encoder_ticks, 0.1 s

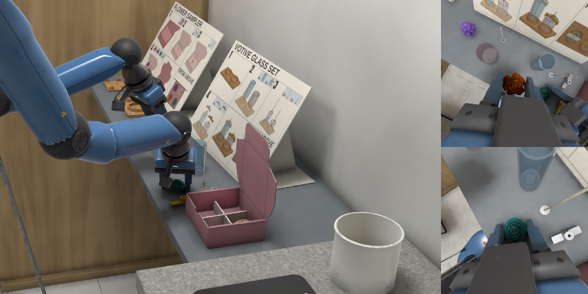R joints -39 22 61 21 -60 -45, 473 195 19, 10 49 -87, 98 -21 0, 49. L joints 12 -10 120 -7 -84 15, 448 321 128, 40 21 -89, 47 -88 0, 45. Torso joints 800. Base. Camera 220 -1407 848, 20 89 -41, 98 -20 5
1602,2293,2742,2288,1363,1533,49,2181,1934,3418,1966,1089,2221,45,800,0,0,2048

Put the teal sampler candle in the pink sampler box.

1602,2283,2801,2279,1317,1552,47,2181,1934,3419,1966,1088,2221,43,800,0,0,2048
